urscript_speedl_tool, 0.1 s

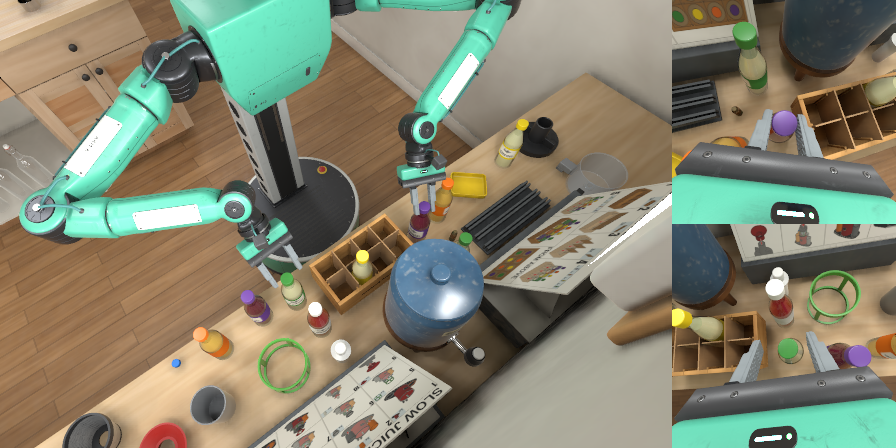R -161 839 331, 38 80 -46, -77 0 -64, 59. L 185 879 520, 13 79 -60, -98 0 -21, 31. Camera 1055, -5 88 48, 100 5 0

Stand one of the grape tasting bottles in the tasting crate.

speedl(in_tool([0.000, 0.000, 0.000, 0.00, 0.00, 0.00]), a=5) # right
rq_move(119) # right
speedl(in_tool([-0.001, -0.005, -0.002, 0.00, 0.00, 0.00]), a=5) # left
rq_move(255) # left
